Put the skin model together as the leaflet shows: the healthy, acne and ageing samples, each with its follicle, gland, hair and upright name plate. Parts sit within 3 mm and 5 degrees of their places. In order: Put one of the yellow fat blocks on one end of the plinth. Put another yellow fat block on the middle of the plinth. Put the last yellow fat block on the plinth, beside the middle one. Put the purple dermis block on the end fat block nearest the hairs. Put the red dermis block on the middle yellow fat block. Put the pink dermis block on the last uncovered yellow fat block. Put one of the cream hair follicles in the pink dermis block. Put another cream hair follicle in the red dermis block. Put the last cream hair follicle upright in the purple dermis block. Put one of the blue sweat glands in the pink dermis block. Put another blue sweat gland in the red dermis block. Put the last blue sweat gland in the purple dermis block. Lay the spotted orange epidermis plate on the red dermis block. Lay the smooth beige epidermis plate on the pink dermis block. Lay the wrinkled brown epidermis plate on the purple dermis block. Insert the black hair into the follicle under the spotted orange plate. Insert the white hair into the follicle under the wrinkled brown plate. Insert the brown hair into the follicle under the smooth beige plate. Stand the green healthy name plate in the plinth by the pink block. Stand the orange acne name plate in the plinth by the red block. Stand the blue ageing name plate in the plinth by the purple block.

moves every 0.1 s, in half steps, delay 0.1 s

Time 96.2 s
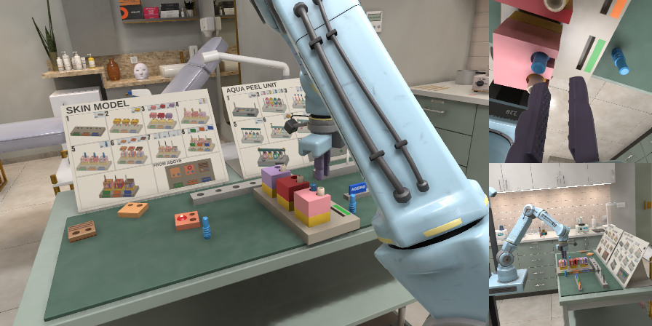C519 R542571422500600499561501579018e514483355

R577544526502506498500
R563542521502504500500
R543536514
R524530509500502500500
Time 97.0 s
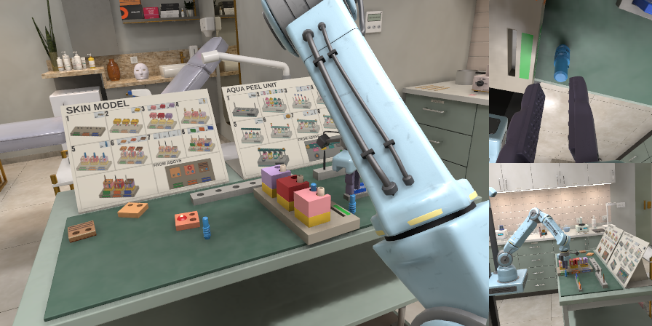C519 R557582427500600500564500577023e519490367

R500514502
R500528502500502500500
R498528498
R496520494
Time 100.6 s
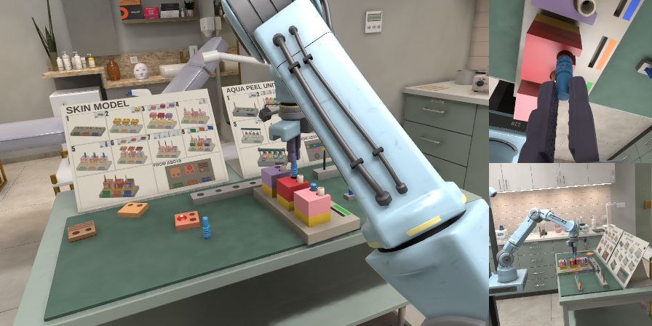C519 R525566438501600500559499581010e507491361

R500510500
R500510500
R500510500
R500510500
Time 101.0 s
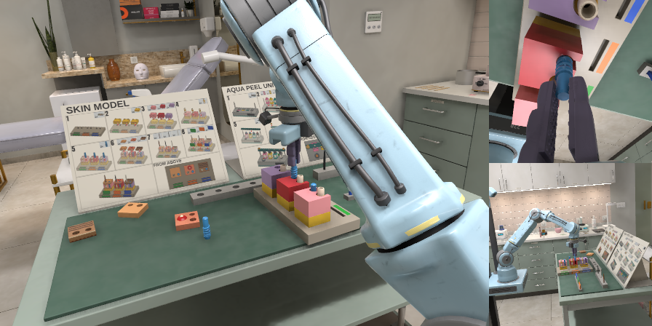C519 R525568438501600500559499581010e507491362

R500510500
R500510500
R500510500
R500510500
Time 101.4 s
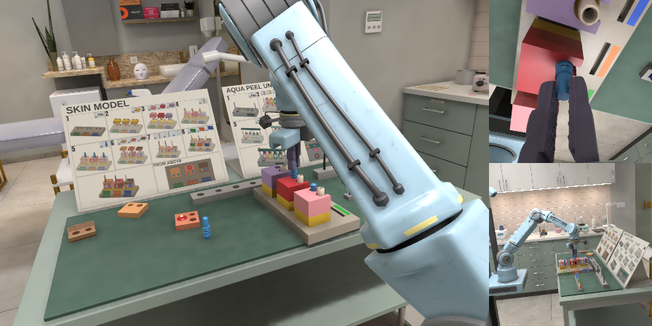C519 R525571438501600500559499581010e506492363

R500510500
R500510500
R500510500
R500510500
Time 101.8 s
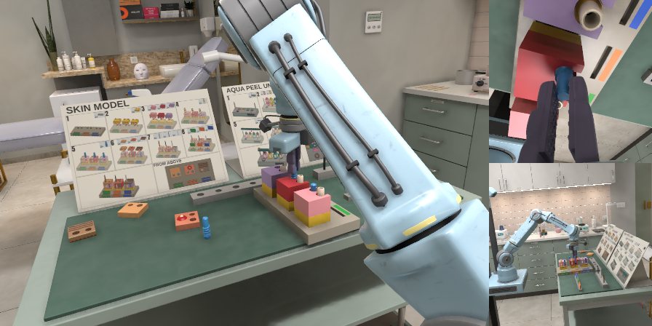C519 R525573438501600500559499581010e506493363

R500510500
R500510500
R500510500
R500508500
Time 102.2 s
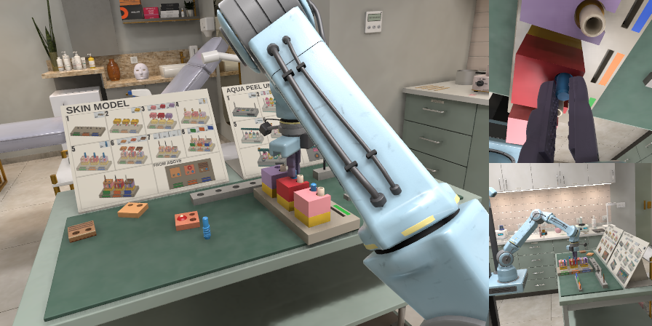C519 R525575438501600500559499581010e505494364

hold
hold
R500502500500500500510
R500502500500500500507
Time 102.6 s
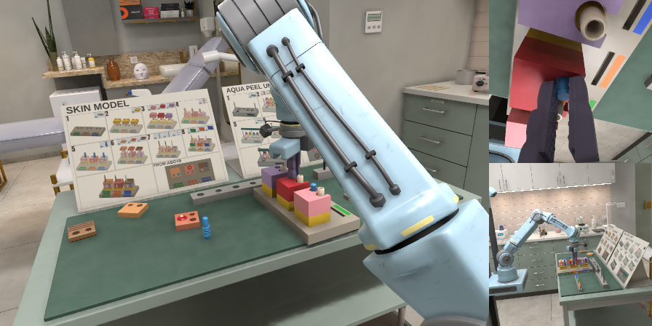C519 R525576438501600500559499581011e505494364

hold
hold
hold
R502498502
R502492504
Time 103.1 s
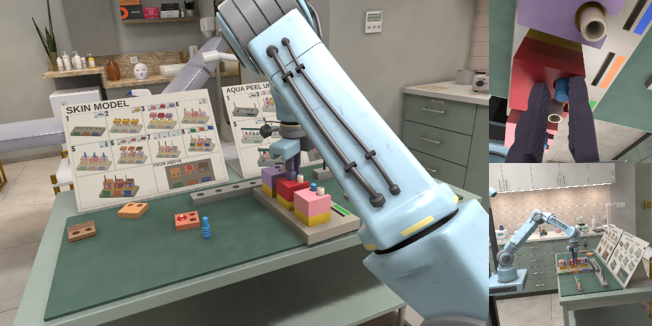C519 R525576438501600500559499581018e505494364

R502476502
R496462498
R469466483500502500500
R438480469e466488460
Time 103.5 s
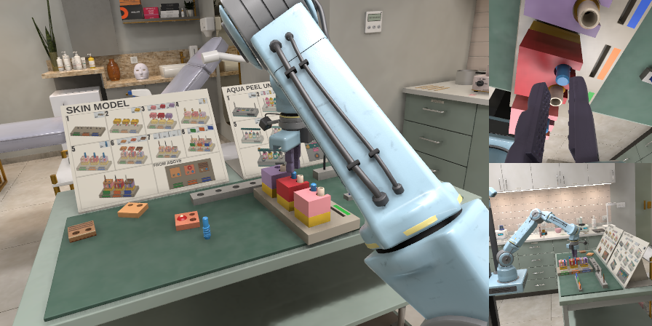C519 R523570437501600500560499580018e505491361

R414498456500502500500
R404514452500504500505
R404522450500504500500
R402524451500504500500
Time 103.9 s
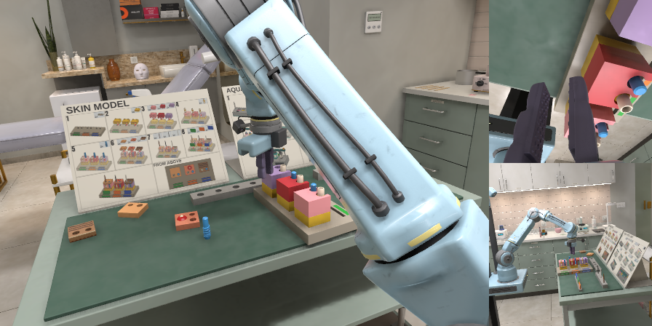C519 R502571427501600500562499579023e495491351

R404524452500504500500
R404526450
R414524456500502500500
R428524463
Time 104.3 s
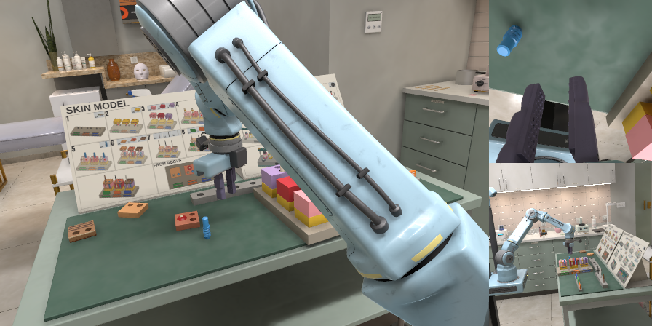C519 R482577417501600501563499577023e485493341

R449528474498502502500
R469526483
R488516493
hold
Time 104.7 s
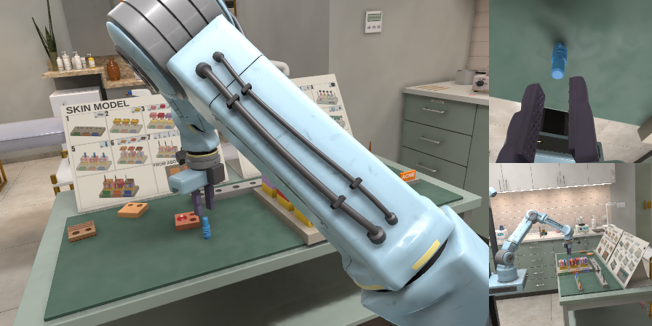C519 R474582413500600500564500577023e481496339

R500500500
hold
R500502500
R500514502
R500526502502502498500
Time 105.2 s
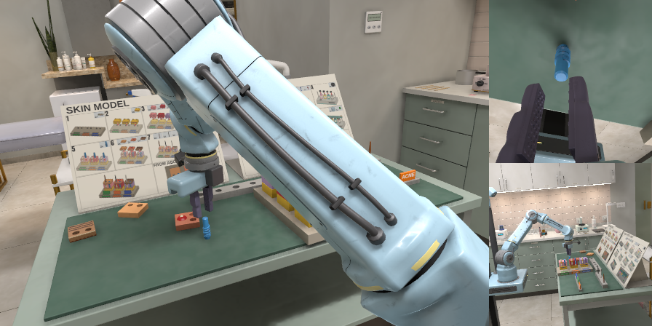C519 R474582413500600500564500577023e481496339

R498528498
R496522496500500500500
hold
R500504500
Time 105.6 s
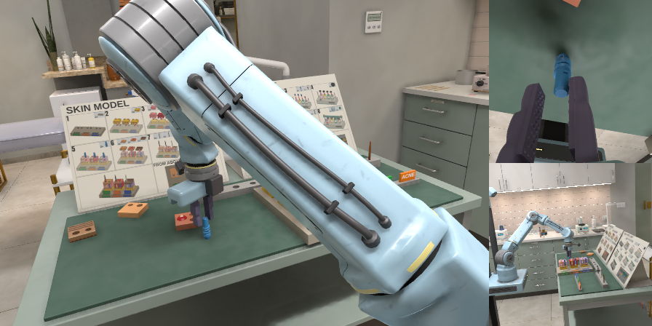C519 R474588412501600500565499576023e479499340

hold
R500500500500500500484
hold
hold
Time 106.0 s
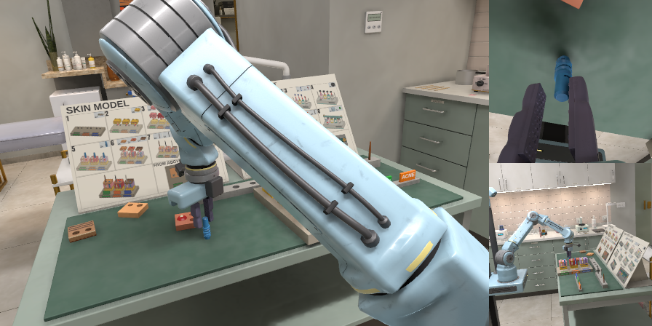C519 R474588412501600500565499576013e479499340

hold
hold
hold
hold
hold
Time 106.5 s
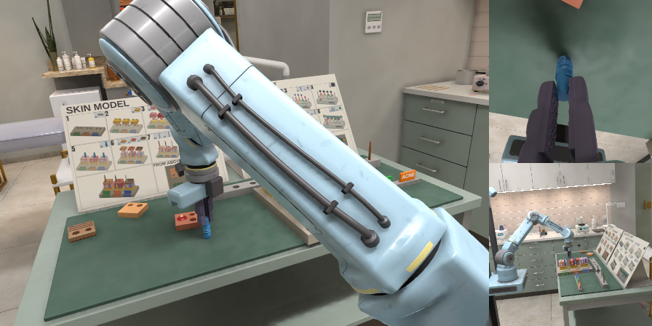C519 R474588412501600500565499576010e479499340

R504478504
R511456512
R532446533500498500500
R555450555
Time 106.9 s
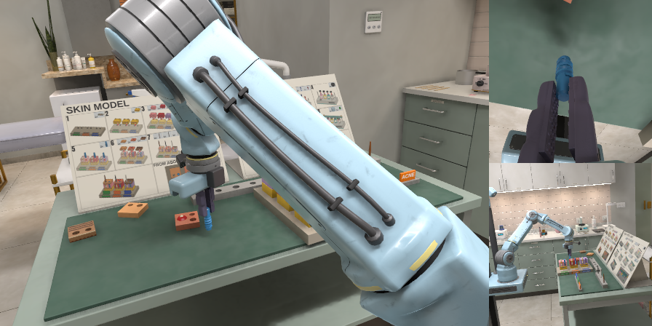C519 R477580416501600500564499577010e482496341

R570452573500496500500
R578454580
R578458580500496500500
R578458580
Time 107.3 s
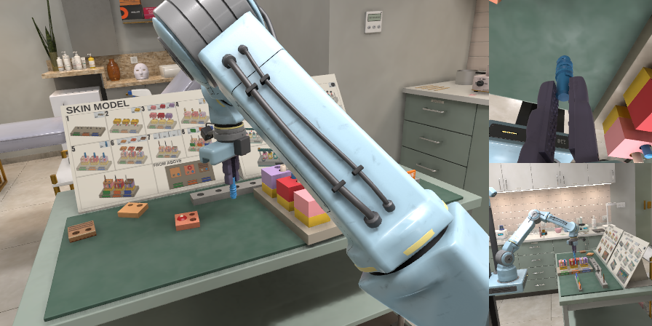C519 R493570432501600500562500578010e492495354

R578458580500498500500
R578462580500496500500
R574474577
R567488567502498500500
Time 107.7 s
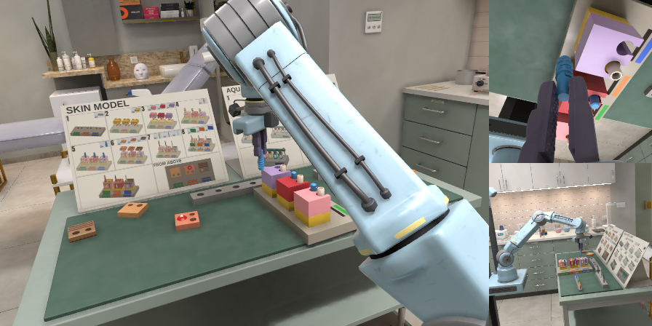C519 R510562449501600500561500580010e504499369

R544510546
R525524527
R508520510
R502508502
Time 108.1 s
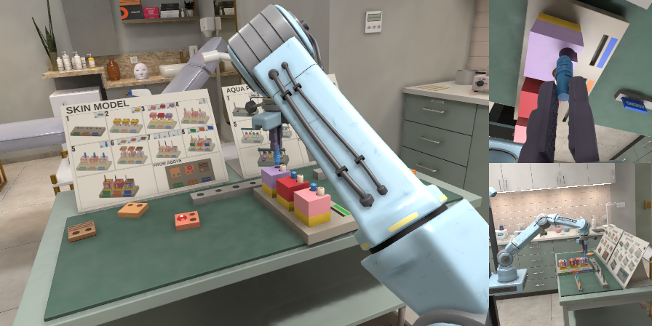C519 R517565456501600500560499580010e508503375

hold
hold
hold
R500504500500498500500
R500506500
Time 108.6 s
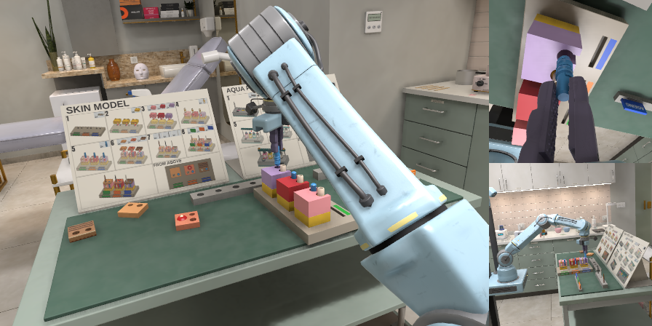C519 R517565456501600501560499580010e507503375

R500508500500500498500
R500510500
R498510500
R500510500
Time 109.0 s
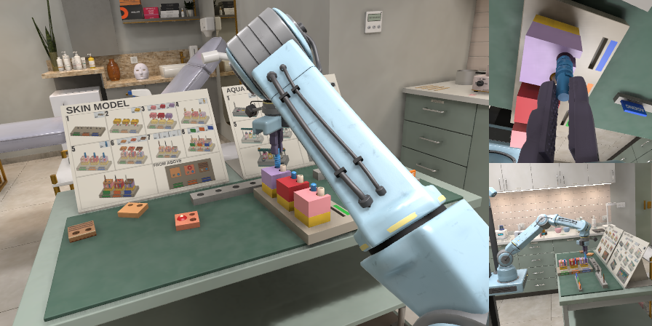C519 R517567456502600501560499580010e507504375

R500510500
R500510500
R500510500
R500510500
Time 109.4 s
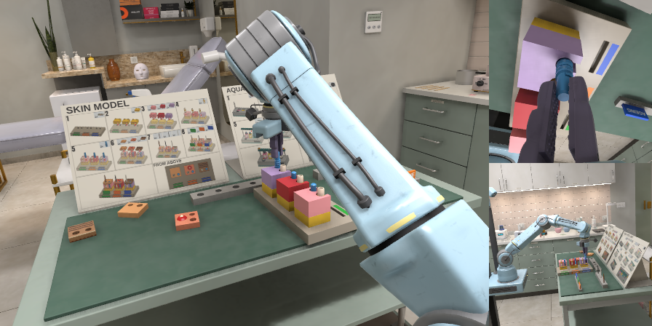C519 R517569456501600501560499580010e506505376

R500510500
R500510500
R500510500
R500510500
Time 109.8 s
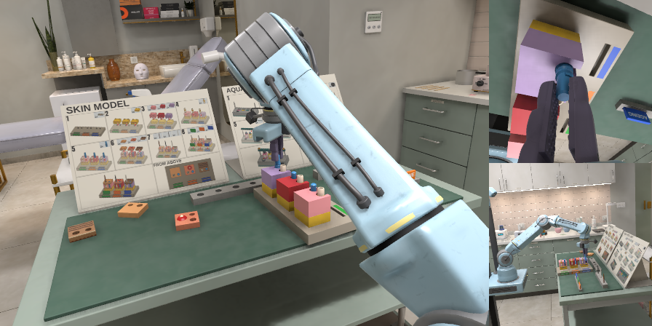C519 R517572456502600501559499580010e506505376

R500510500
R500512500
R500512500
R500510500
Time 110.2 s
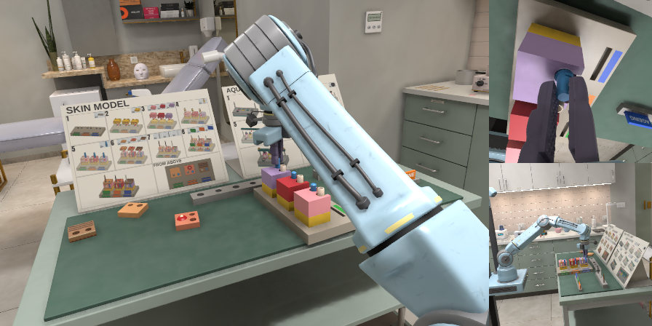C519 R517574456501600501560499580010e506506376

R500508500
R500508500
R500506500
hold
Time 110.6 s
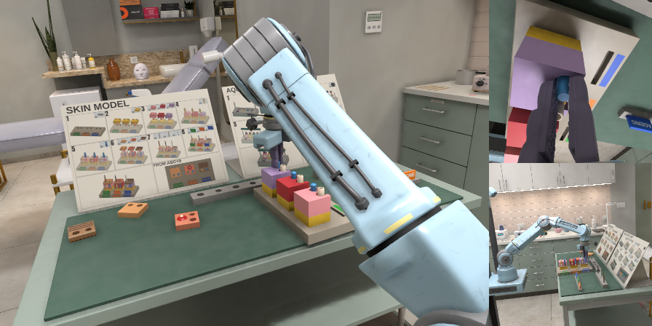C519 R517576456502600501560499580010e505507377

hold
R500502500498500500510
R500502500500500500507
R500502500500500500500
hold
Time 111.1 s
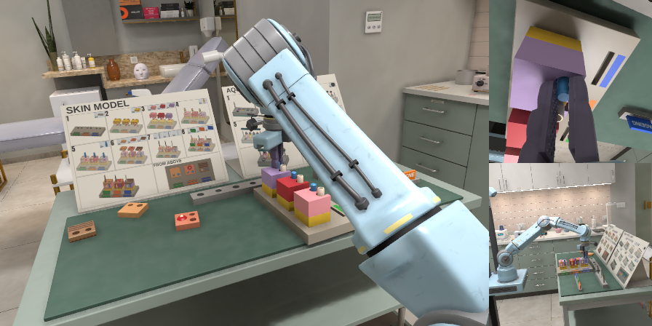C519 R517576456501600500560499580010e505507377

hold
hold
hold
hold
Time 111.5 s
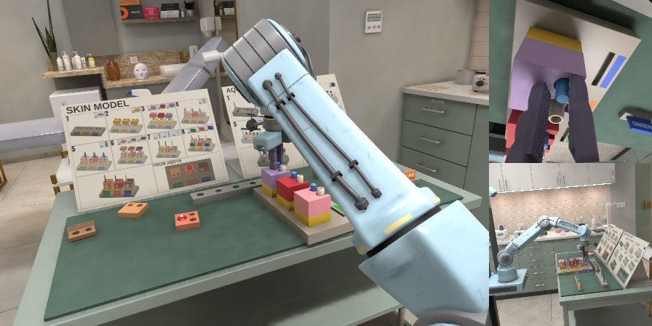C519 R517576456501600500560499580018e505507377

R500498502
R502496502
R502484502500498500500
R500464502
R478462493500488500500
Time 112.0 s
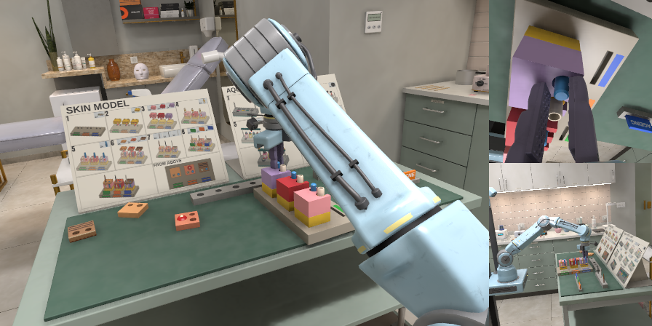C519 R517574457501600500559499581018e506506377

R439482479500472500500
R406506466500462500500
R392522461500458502500
R390532461500456502540
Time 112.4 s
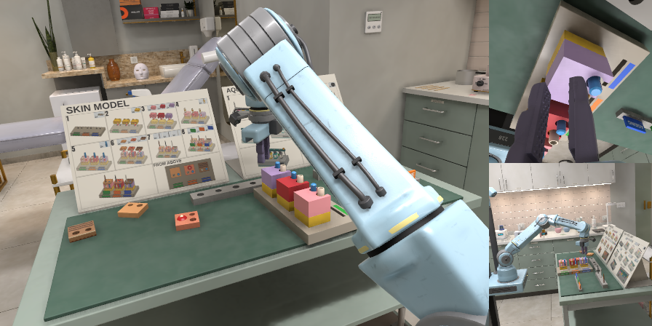C519 R502571452501600501540499592018e500503370

R392536463500456500540e453514472
R392536461500456500540
R390536461500454500540
R398534465500456500531
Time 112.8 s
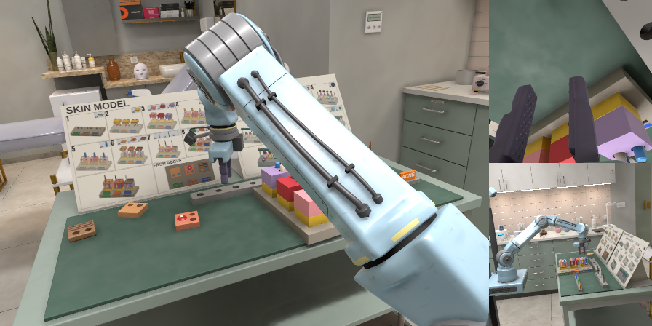C519 R478579443500600501507499600043e490506364

R404536466498460500500
R425536474498470500500
R449534482500480500500
R474526491500490500500
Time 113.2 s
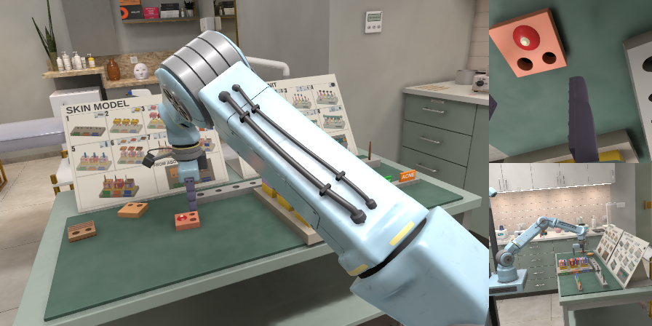C519 R460586437501600500481500598067e484511363

R490512494
hold
hold
hold
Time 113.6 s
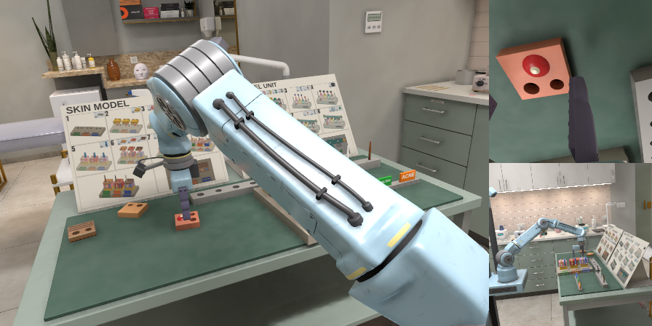C519 R458589436500600500478500598067e483512363

R500518502
R500536502502500500500
R500540498
R500526496
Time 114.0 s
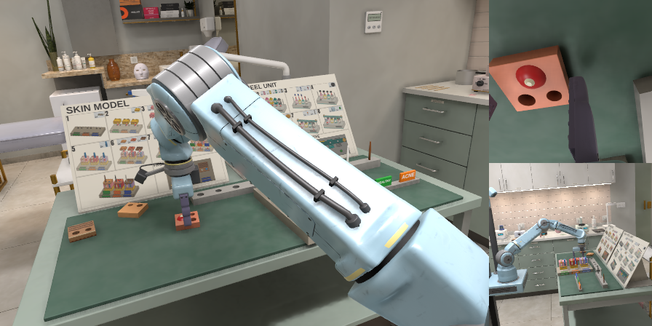C519 R458595436501600501478499598067e482514363

R500512498
hold
hold
R500500500500500500480
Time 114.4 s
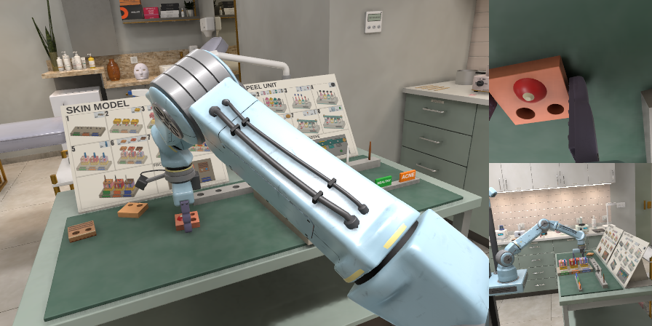C519 R458596436500600501478499598067e482515363

hold
hold
hold
hold
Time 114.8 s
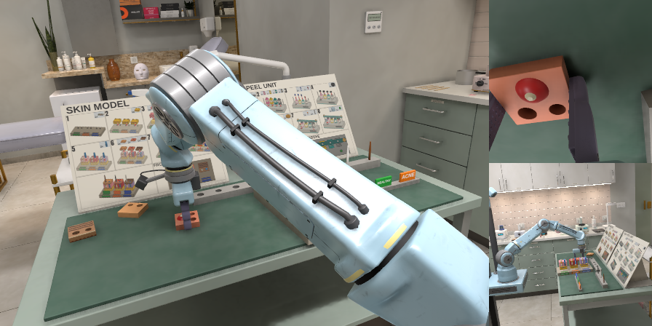C519 R458596436500600501478499598055e482515363

hold
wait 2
R506478500500498500500
R516458501
R544446502500496500500
